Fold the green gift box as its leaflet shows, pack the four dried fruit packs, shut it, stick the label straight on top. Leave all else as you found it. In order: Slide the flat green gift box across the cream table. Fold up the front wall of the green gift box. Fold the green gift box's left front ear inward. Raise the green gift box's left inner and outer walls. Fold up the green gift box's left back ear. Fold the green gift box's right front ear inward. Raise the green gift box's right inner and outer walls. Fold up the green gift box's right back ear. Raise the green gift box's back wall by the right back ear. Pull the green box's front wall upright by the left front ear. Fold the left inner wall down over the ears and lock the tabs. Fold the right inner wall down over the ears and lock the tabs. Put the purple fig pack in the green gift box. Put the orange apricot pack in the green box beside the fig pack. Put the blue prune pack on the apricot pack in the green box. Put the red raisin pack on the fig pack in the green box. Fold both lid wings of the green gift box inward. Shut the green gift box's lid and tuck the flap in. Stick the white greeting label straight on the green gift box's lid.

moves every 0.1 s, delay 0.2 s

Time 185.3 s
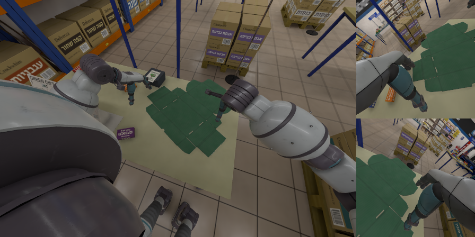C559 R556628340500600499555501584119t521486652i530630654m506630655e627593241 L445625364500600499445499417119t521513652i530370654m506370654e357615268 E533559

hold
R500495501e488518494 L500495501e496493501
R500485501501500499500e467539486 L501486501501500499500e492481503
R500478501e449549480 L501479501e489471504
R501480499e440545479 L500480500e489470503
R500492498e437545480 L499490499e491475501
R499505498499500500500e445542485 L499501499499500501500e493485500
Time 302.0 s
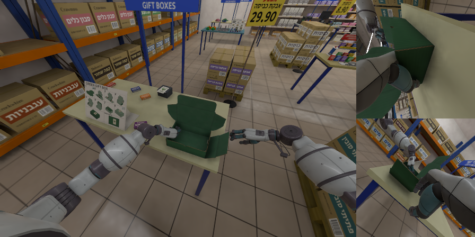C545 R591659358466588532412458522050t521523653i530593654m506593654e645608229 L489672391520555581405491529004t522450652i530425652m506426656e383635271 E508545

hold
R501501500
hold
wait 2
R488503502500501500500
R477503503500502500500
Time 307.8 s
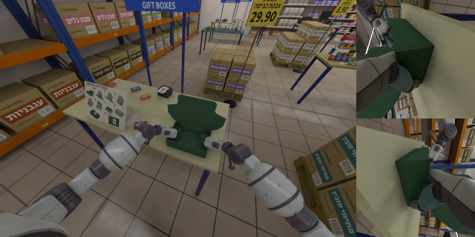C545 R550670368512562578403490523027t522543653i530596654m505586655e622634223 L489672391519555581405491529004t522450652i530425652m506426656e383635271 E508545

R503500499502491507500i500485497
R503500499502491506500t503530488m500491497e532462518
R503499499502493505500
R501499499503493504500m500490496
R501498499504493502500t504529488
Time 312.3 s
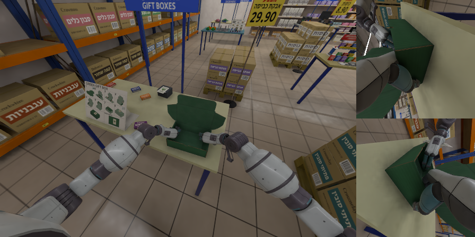C545 R549672370518580557405498532030t515540652i528592654m506589655e623630238 L489672391518555582404490527004t523450652i530425652m506426656e384636271 E508545

Rt507510498
Rt507511498
R499505500t506507499i502495500m500495498
R501505500500499501500t506517495i502486499m500491497
R503505499500499502500t507527490i501480496m501488495
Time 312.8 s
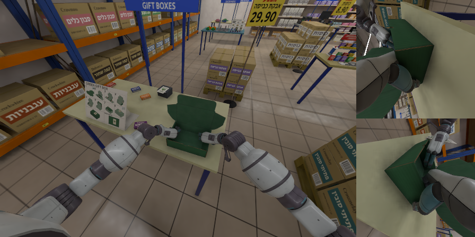C545 R549673370521581555406501534031t517541652i528595654m506589656e622631239 L489672391518555582404490527004t523450652i530425652m506426656e384636271 E508545

R504504499500499502500i500485497m501491497
R504504498500498503500t507526490i500486496m500491497
R503504498500497503500t506524491m500491498
R503504498500496504500i500487497
R503503499501496505500t506521492m500492498
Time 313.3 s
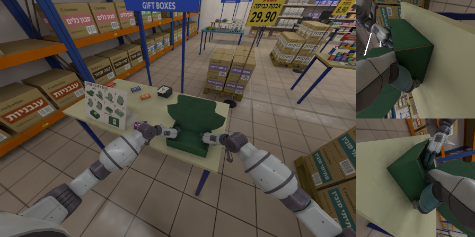C545 R550673369518580557406498533016t518547650i530585653m506582653e624629237 L489672391518555582404490528004t523450652i530425652m506426656e384636271 E508545

R503503499501496506500t506521492i499490498m500492498
R503503499501495506500i499490497m500491498
R502502499501495507500t506519493m501492498
R502502500502495507500i500490497m501490497
R502502500502495506500t506519492
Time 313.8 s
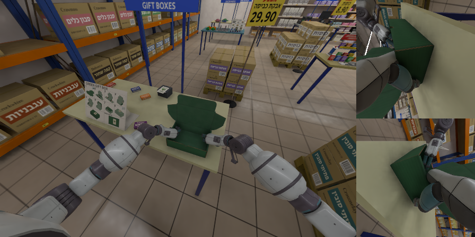C545 R552674369508580560404490526004t518554649i529578652m506578653e630625235 L489672391518555582405490528004t523450652i530425652m506426656e383635271 E508545

R502501500501495506500t506519492i500489497m500489496
R502501500501495506500e509490501
R502501500502495506500
R502501499502495506500
hold
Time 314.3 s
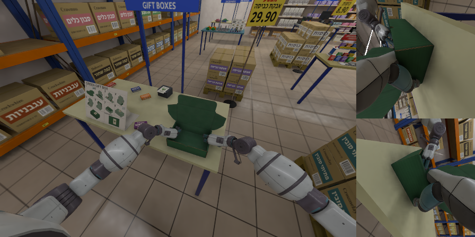C545 R553674369498579562404482521004t518553649i529578652m506577654e634621235 L489672391518555581404490528004t523450652i530425652m506426656e384636271 E508545

hold
Rt506522491i500492498m500492497
R504502499500495503500
hold
hold
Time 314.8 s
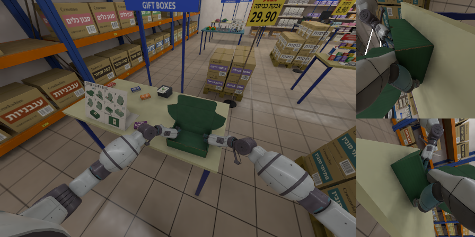C545 R552673369496578563404479520004t518552650i529577652m506576654e635620235 L489671390518554582404490528004t523450652i530425652m506426656e384636270 E508545

R501503499502499498500t505520492i500493498m501494497
R498503499504503493500t504516494i500497499m501495497e491512492
R496504499506505489500t503512496i500499500m501495498e479525486
R492504500507505488500t503508498m500493497e472531484
R492504501508508487500t503506498i500499500m500494497e465535482
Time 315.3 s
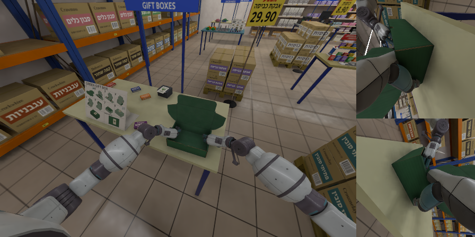C545 R552674369506576565404487524004t518554650i529578652m506578655e632622234 L489672391518555582404490528004t523450652i530425652m506426656e384636271 E508545

R492507501511509486500t502506498i501500500m500495498
R493512501512508488500t504507497m500497498
R494517501511506490500t503508497
R495519501t503508497
R497519500507502495500m500499500
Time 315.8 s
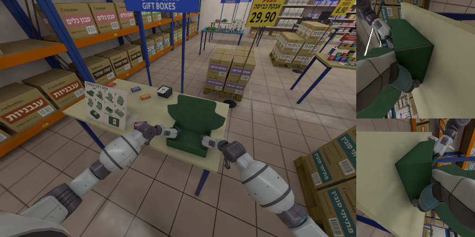C545 R551673370527565571406500535007t520549651i530578652m506575653e618637227 L489672391518555582404490528004t523450652i530425652m506426656e384636271 E508545

R498518501t504510497
Ri500501500
hold
hold
R498513502t503507499 L502507502t502481492i500507497m500511495
R498510502509500495500t501502500 L502505502t500494498i500502499m500503499
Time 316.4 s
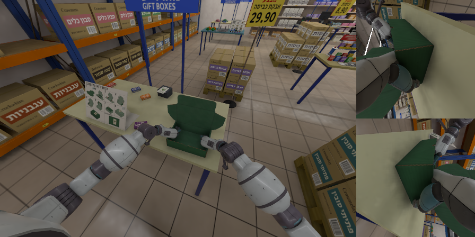C545 R550674369529566570407502537009t518548651i530579652m506575653e614640227 L489672391518555581404490528004t523450652i530425652m506426656e384636272 E508545

R499507502t501500500m500501500 L502504502t500501500i500499500m500499500
R499504502t500500499i500501500 L501503502
R499504502t500500499m500502500 L501503501i500499501m500499500
R499504501t500499499i500502500m500502500 L501503501t499500499i500499500
Rt499497500i500504500m500504500 Lt499503499i500497500m500497499
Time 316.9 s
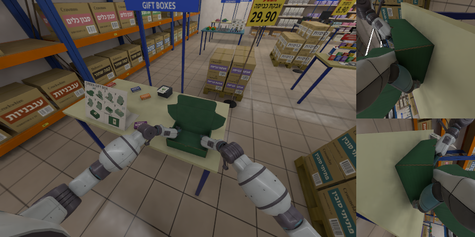C545 R550673369530564571407502537012t518545652i530579652m506575653e614640225 L489671391519554582404491528008t524452652i530424652m506424656e383635270 E508545

R498503500t501489500i500509501m500508500 L500501499504501499500t498511500i500491501m500492499
R498492496502500499500t502482501i500514502m500511501 L498487494497501499500t498518501i500486502m500490499
R497478491498499501500t503482501i500516502m500513501 L496470488489502498500t499518501i500484501m500489499e489489507
R497466490496499502500t502484501i500515501m500512501 L494456486484501497500t499514501i500485501m500490500
R498466488494499503500t501489501i500511501m500510501 L492458485482500497500t500512501i500486501m500490500
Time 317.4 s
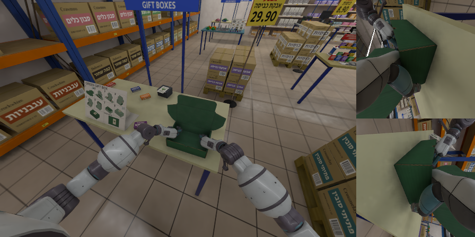C545 R549670367530563572407502536036t520532652i530591654m506586654e614640223 L489667389520555581405492529031t522465652i530412654m506416655e382635269 E508545

R500468486493500505500i500506500 L487470492484495496500t500510500i500489500m500491500
R504469484492502507500i500501500 L483483498487489495500t500507500i500494500
R509476482492505508500 L480493503489485494500i500498500
R513483482492508508500i500498500 L479495504491484494500i500501500
R516490481492510508500i500497500 L479495505492484494500i500502500
